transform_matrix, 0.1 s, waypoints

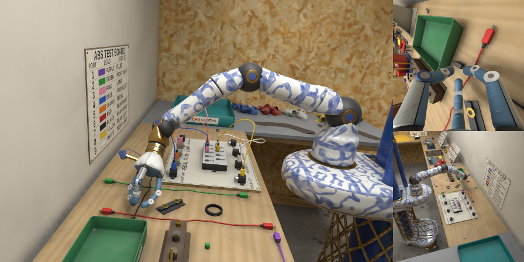R 691 233 51, 16 72 -67, -14 -66 -74, 21, tips 0 -18 147, 16 10 147, -16 9 146. Base. Camera 534 955 516, 1 -95 -31, -100 -4 8
matrix: 0.978 -0.141 0.156 0.691 -0.210 -0.657 0.724 0.233 0.000 -0.741 -0.672 0.051; gripper: 0.021; thumb: 0.000 -0.018 0.147; index: 0.016 0.010 0.147; middle: -0.016 0.009 0.146
base: 0.000 0.000 0.000

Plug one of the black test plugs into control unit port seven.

matrix: 0.978 -0.141 0.155 0.694 -0.210 -0.657 0.724 0.258 0.000 -0.741 -0.672 0.029; gripper: 0.026; thumb: 0.000 -0.021 0.147; index: 0.018 0.011 0.147; middle: -0.019 0.011 0.146
